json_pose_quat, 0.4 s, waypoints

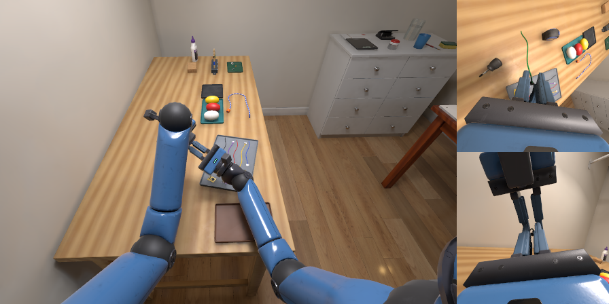R 660 19 200, 54 73 42, 61 -68 41, 11. L 675 39 212, 59 3 -81, 61 -68 41, 17. Camera 110 -15 707, 69 -13 -72, -18 -98 0
{"right": {"position": [0.660, 0.019, 0.200], "rotation": [0.195, -0.411, -0.347, -0.820], "gripper": 0.011}, "left": {"position": [0.675, 0.039, 0.212], "rotation": [0.108, 0.870, 0.384, 0.289], "gripper": 0.017}}

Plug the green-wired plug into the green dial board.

{"right": {"gripper": 0.008}, "left": {"position": [0.676, 0.039, 0.212], "gripper": 0.007}}
